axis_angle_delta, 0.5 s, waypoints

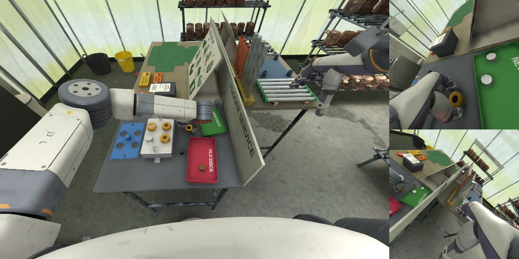R 398 -345 311, 0 0 -100, 100 0 0, 96, tips 15 -12 123, 21 106 124, 4 106 125, -13 107 122, -28 104 102. L 558 -25 19, 0 0 -100, -83 -56 0, 35, tips 15 -21 124, 24 -70 125, 6 -72 125, -10 -40 63, -21 -39 57. Base. Head -6 52. Camera 125 -8 556, 61 -6 -79, -10 -99 0

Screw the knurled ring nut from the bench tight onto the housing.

right position: 0.0 0.0 0.0
left position: -0.8 2.0 4.8; rotation: 0.00 0.00 1.00 8.5; gripper: 2.0; thumb: 0.2 -1.7 -0.4; index: -0.1 1.0 -0.2; middle: 0.0 0.9 -0.2; ring: 0.0 0.0 -0.5; little: 0.0 -0.1 -0.4
base: 0.0 0.0 0.0
